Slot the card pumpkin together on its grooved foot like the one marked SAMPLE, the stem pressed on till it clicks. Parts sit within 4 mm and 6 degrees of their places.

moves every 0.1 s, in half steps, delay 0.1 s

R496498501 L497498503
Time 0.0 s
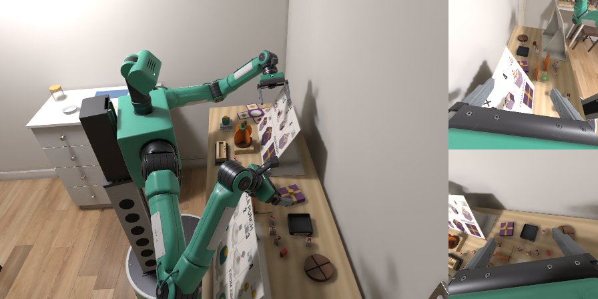C539 R530674415562567541542515411110e450709354 L544678551508557418400508496110e473702628

R496494501 L496496501
R499486501e501486499 L497488500e501490499
R499476501e500476500 L497476500e501478499
R496468501e500468500 L497466503e501468499
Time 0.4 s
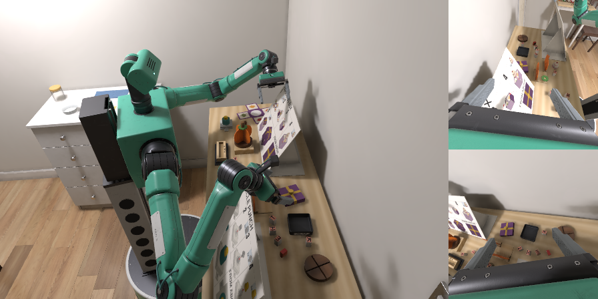C539 R530672415562567541542516411110e450708354 L544676551508557418400508495110e473702628

R496460501e501460499 L497460503e503464497
R497450503e503450497 L497452503e504458496
R497448503e503448497 L497448500e503454497
R496454501e501454499 L497454500e501456499
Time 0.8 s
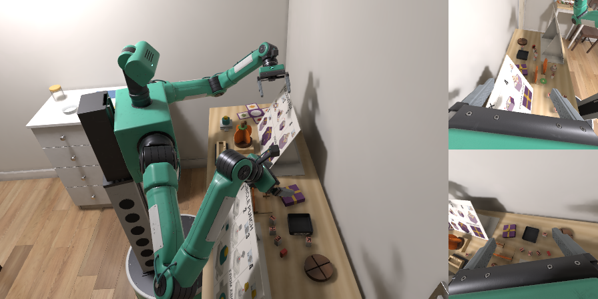C539 R530663416562567541542516411110e450699354 L544667551508557418400508496110e473693628

R497458500e500458500 L497458503e501460499
R499458501e500458500 L497458503e501460499
R497456503e500456500 L496458501e501458499
R496454501e500456500 L496456501e501458499
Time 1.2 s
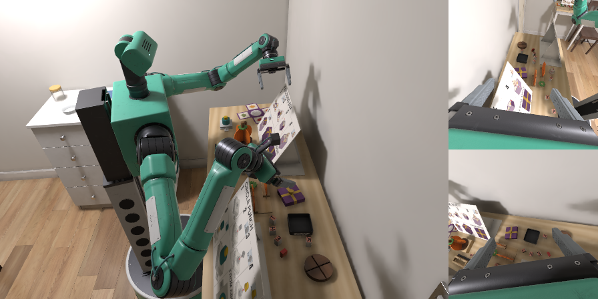C539 R530654415562567541542516411110e450690354 L544658551508557418400508496110e473684628

R496454501e500454500 L497454503e501456499
R497454503e500454500 L499454501e501456499
R497452503e501450499 L497452500e501454499
R496456501e499454499 L496456501e501458499
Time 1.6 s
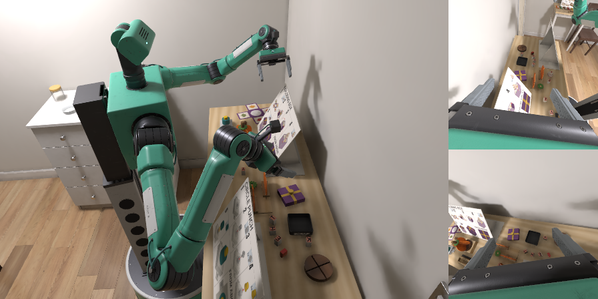C539 R530644416562567541542516411110e450680354 L544648551508557418400508496110e473674628

R496458501e500458500 L497458503e501460499
R496456501e501458499 L497458503e501460499
R499460501e500458500 L496460501e501462499
R499460501e500458500 L496460501e501462499
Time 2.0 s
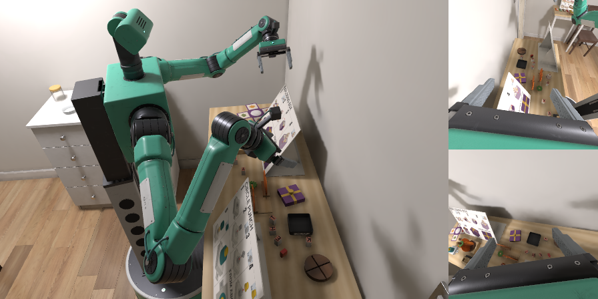C539 R530635415562567541542516411110e450671353 L544639551508557418400508496110e473665628

R496456501e500456500 L499458501e501460499
R496454501e501456499 L499456501e501458499
R497458503e500458500 L496458501e501460499
R497460503e500458500 L496460501e501460499
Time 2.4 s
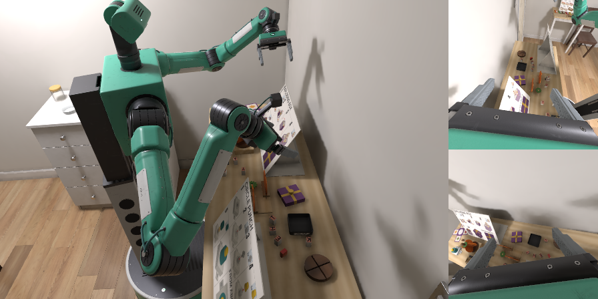C539 R530626415562567541542516411110e450662354 L544630551508557418400508496110e473656628

R496464501e497462500 L497464503e499464499
R496472501e496470501 L497472503e499470499
R496482501e497480500 L496482501e499482499
hold
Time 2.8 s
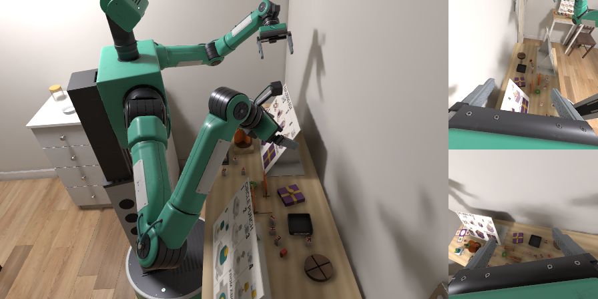C539 R530620415562567541542515411110e450654354 L544623551508557418400508496110e473648628

hold
hold
hold
hold
hold
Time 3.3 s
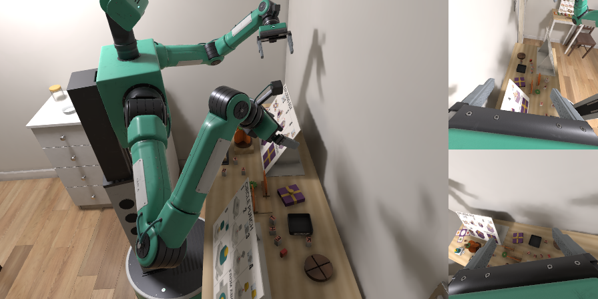C539 R530619415562567541542516411110e449654354 L544623551508557418400508496110e473648628

R497496503 L500500503500500497500
L504502504502498493500
L511506506504494490500
L517508509506492486500
L521510510507492479500
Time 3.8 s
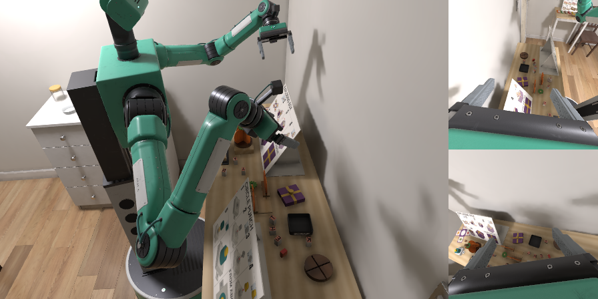C539 R530619415562567541542516411110e450654354 L546624551512558419401512494110e472648628

L528512515510490473500
L535514519512490469500
L539512523515488463500
L543510528519488456500
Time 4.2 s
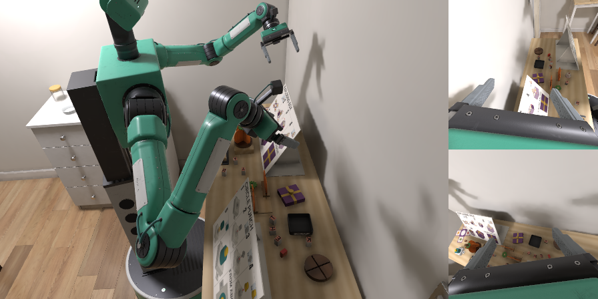C539 R530619415562567541542516411110e450654354 L553627554529559425406531489110e470649630

L543506530523488452500
L543500536528488448500
L542492540532490444500
L539484540538492438500
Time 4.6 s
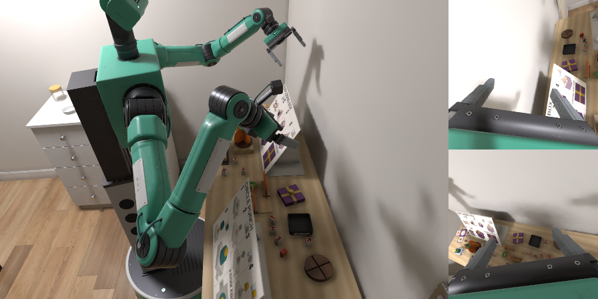C539 R530619415562567541542516411110e450654354 L563629560556556439424564489110e467651633

L535476542542494434500
L525466537545496431500e473508521
L514454531551496429500e471506522
L500446523556498426500e471510519
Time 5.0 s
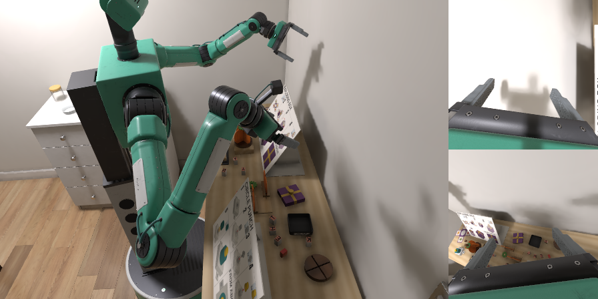C539 R530619415562567541542516411110e449654354 L572624568582537457464593511110e461653637

L487442513563500425500e471510519
L472436500568502423500
L454436484571504423500
L437442469572506422500e466510519
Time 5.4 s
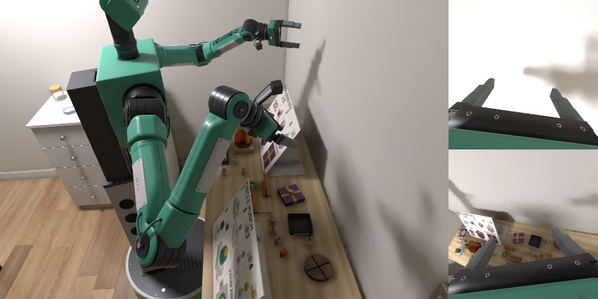C539 R530619415562567541542516411110e449654354 L570611571594502466517582554110e455655642

L423450458576508421500e464506521
L410464448580508419500e464504521
L401482440582508421500e463502522
L395502438585508421500e459500523
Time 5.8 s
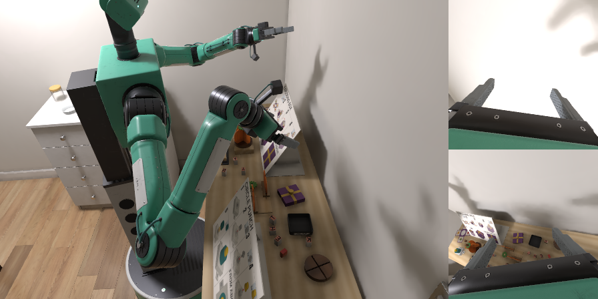C539 R530619415562567541542516411110e449654354 L554601562583470453553516583110e447656647

L393526442588508421500
L396552450590510424500
L400578463590512426500
L408600477593514429500e444484529
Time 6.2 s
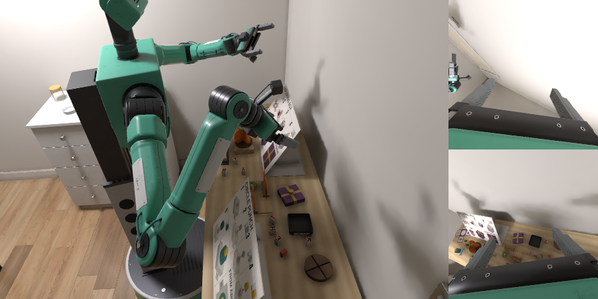C539 R530619415562567541542516411110e449653354 L531607549559467426542434563110e437654653

L417620494594516434500e442486526
L425636512593518441500e442478526
L432644530591522448500e443474525
L437644550590524455500e445472520
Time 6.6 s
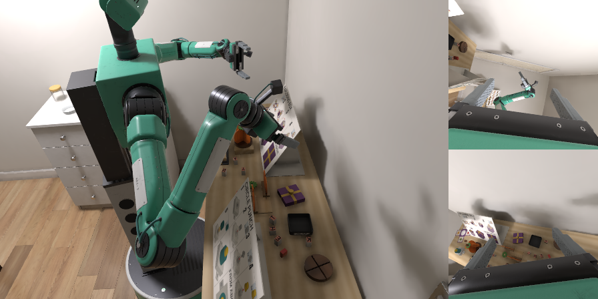C539 R530619416562567541542516411110e449653354 L513633547540502408499400498110e424650659

L440638567587526463500e449470516
L442630581584528469500e450470515
L446618591580530476500e453478512
L449604597572528483500
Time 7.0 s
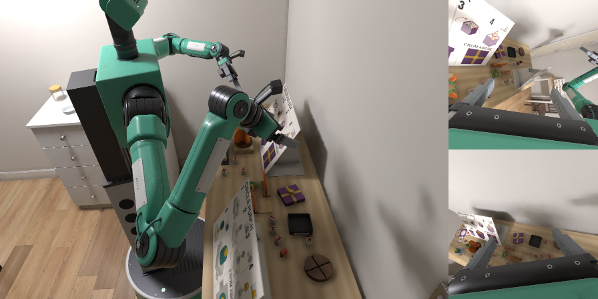C539 R530619416562567541542516411110e449653354 L500664560531549419464427442110e411644664

L452590600567526488500
L455574600561526494500
L459558596555524497500
L460544588550520499500
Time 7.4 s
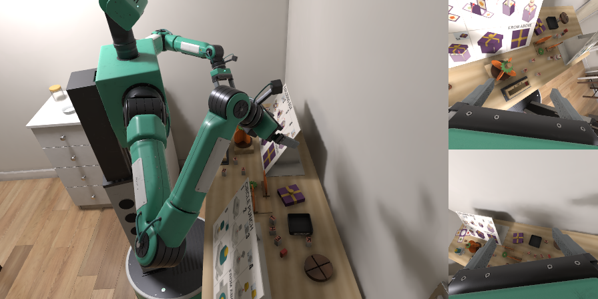C539 R530619416562567541542515411110e449653354 L490684582524581447443467425110e401639666

L465534579542516501500
L471524567535514502500
L474516553528510503500
L480510542521508505500
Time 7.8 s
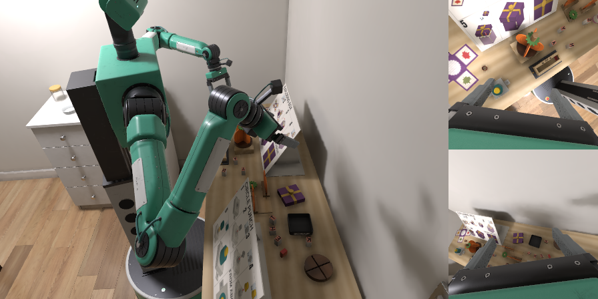C539 R530619416562567541542515411110e449653354 L482693600519595473433493427110e395635666

L485506528514506503500
L491504517507502502500
L496500507503500500500
hold
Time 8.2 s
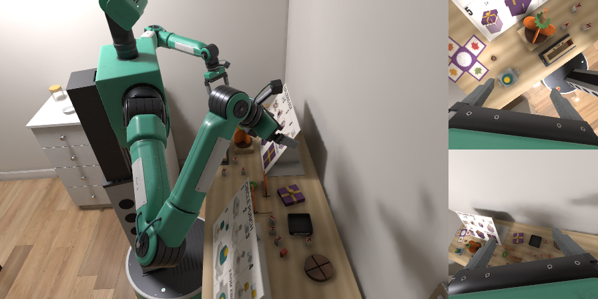C539 R530619416562567541542515411110e449653354 L480695607516597484430500429110e393633666

L499498499
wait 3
L497498500
L496498499
hold
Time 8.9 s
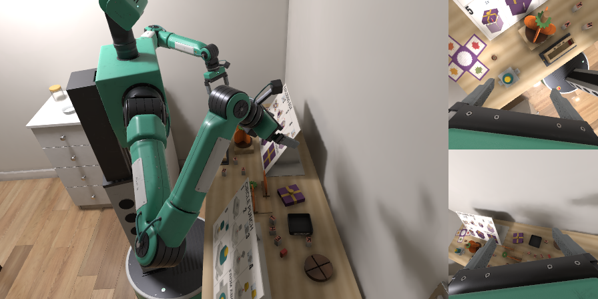C539 R530619416562567541542515411110e449653354 L479694607516597484430500429110e393633666

L497498500
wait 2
B500499497
B500497488
B500494477
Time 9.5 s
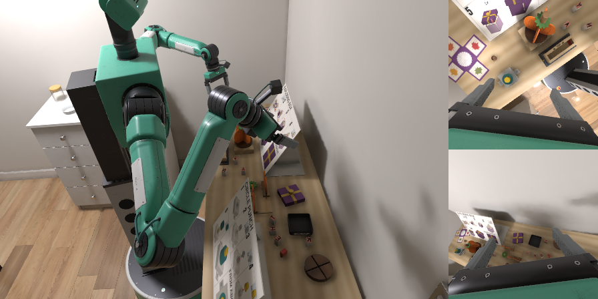C539 R530619415563567540541515410110e449653353 L480694606516597484429500429110e393633666

B501492466
B501489456
B500487446
B500485438
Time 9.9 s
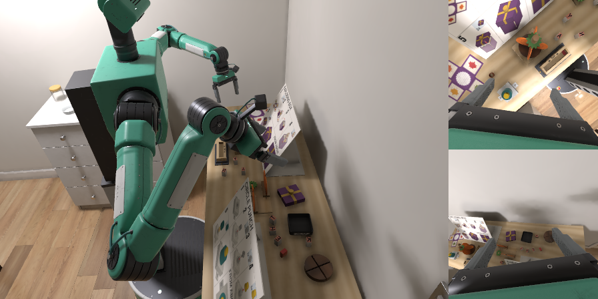C539 R520619396567567533531515406110e435653346 L493695592514597482421500438110e411633662

B500483432
B500481427
B500481424
B500481423
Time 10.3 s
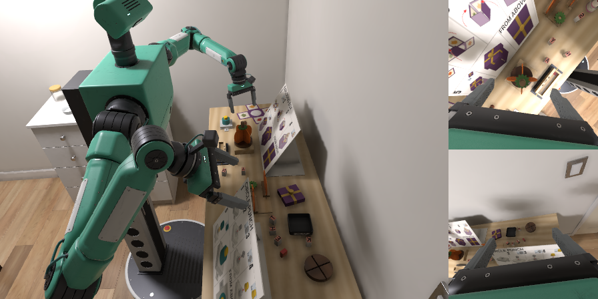C539 R496619365572567518510515402110e404653334 L511694562510597480410500456110e444633649

B500481423
B500482426
B500483430
B500484436
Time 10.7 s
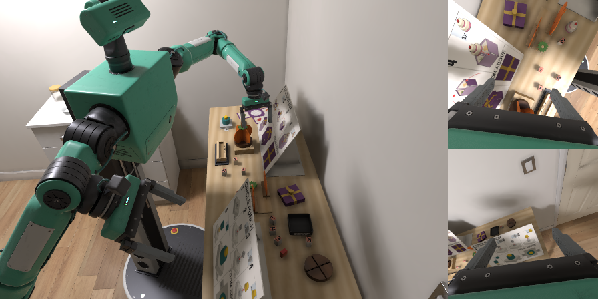C539 R464619337574567501487516402110e367653329 L523694526505597478403500478110e479633626

B501486443
B501488452
B500490462
B500493473
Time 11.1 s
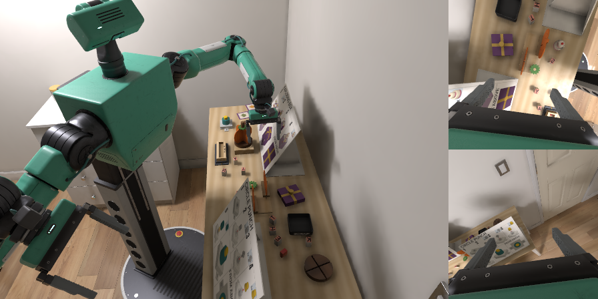C539 R437619323574567489472516405110e338653330 L527694499501597478400500494110e501633603

B500496484
hold
hold
hold
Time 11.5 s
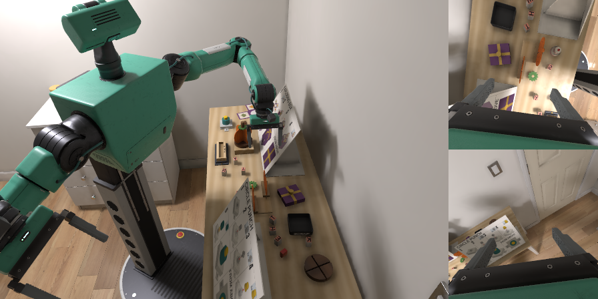C539 R430619320573567486468516407110e329653332 L527694492500597478400500498110e507633596

hold
hold
hold
hold
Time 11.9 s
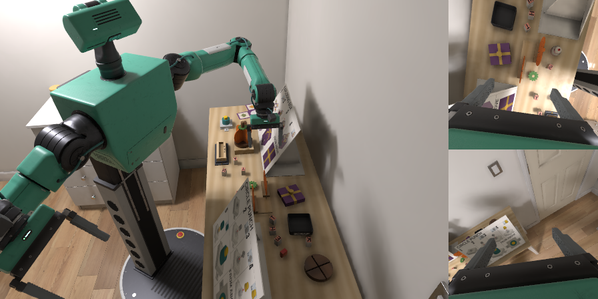C539 R431619320573567486468515407110e329653332 L527694493500597477400500498110e507633596

hold
L499526501500500500460
L499554499500500500460
L499576496500500500460
L499582496499500499460
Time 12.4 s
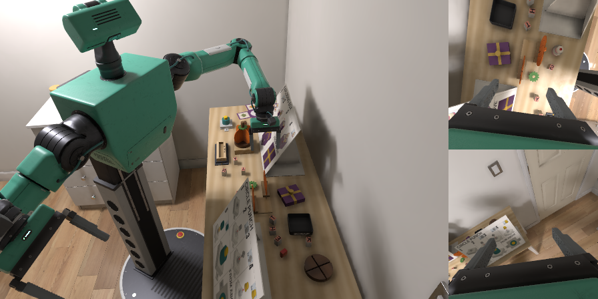C539 R431619320573567486468515407110e330653332 L527700492500597478400500498083e507635595

L499574499499500499465
L499556501
L497530503
hold
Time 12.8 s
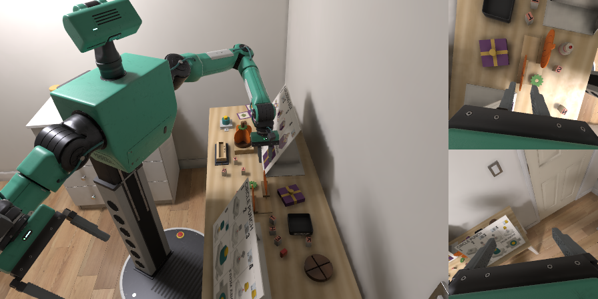C539 R431619320573567486468515407110e330653332 L527716492500597477400500498030e508641593

L499498501
hold
hold
hold
L499516499504500501500
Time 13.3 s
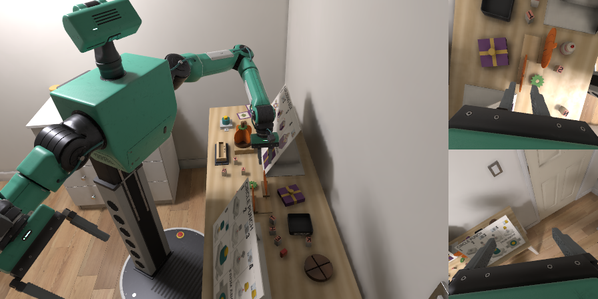C539 R431619320573567486468515407110e330653332 L527717492501597477400500498030e508642593

L499534496508500500500
L497544497508502500500
L499548501506502500500
L500548506
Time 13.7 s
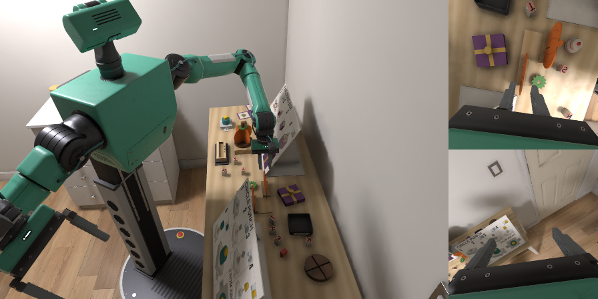C539 R431619320573567486468515407110e330653332 L527725491500598482400499499030e510646589

L497544508
L497538508
L500534508
L498528507
